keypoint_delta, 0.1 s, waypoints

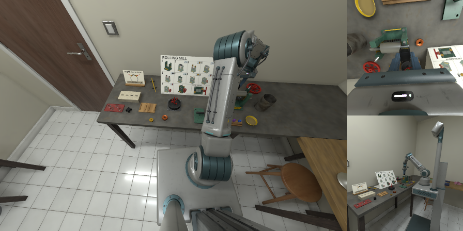R 435 551 594, 0 100 1, -100 0 9, 28. Base. Camera 1565, 0 85 53, 100 0 0

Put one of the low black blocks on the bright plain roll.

R499507500472500503528500498 B500500500
